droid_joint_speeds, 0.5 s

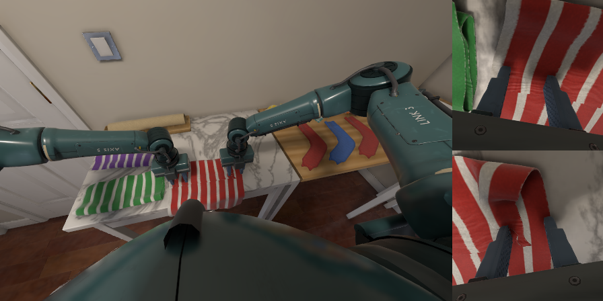R joints 93 29 -120 102 -94 62 -107, 420 -116 856, -1 0 -100, 0 -100 0, 38. L joints 87 29 -112 101 -98 66 -106, 425 99 855, 1 -2 -100, 0 -100 2, 39. Torso joints 428. Base. Head -11 49. Camera 105 -16 1353, 65 -13 -75, -20 -98 0

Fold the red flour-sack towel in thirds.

[0.02, 0.01, 0.01, 0.01, 0.02, 0.02, 0.00, 0.66, 0.00, 0.01, 0.00, 0.00, 0.00, 0.00, 0.00, 0.64, 0.000, 0.000, 0.000, 0.000, 0.00, 0.00]
